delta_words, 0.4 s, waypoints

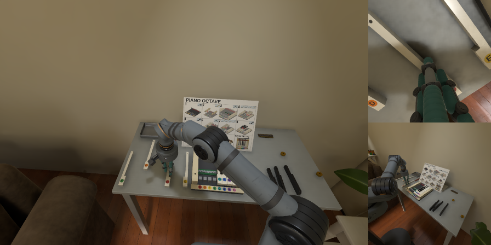R -79 772 489, -1 100 0, 100 1 -8, 21. Base. Camera 799, 0 67 75, 100 0 0

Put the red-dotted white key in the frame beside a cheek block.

R right 4 up 54 close 7 B500500500
